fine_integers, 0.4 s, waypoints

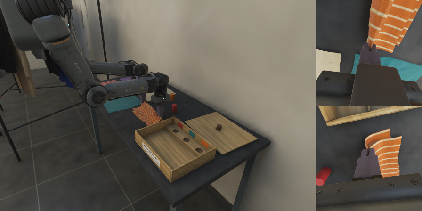R 486 -92 824, 0 0 -100, -98 -22 0, 2. L 445 116 817, 0 0 -100, -98 -22 0, 2. Base. Camera 136 -971 1402, 31 82 -48, 93 -36 1
48627,-9176,82393,-24498,19635,-19,218,44501,11610,81689,-24514,19614,-71,205,0,0,0

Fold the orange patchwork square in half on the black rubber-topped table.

47004,-9643,85319,-24518,19662,10,25,42449,11160,84898,-24523,19618,-38,0,3,2,5
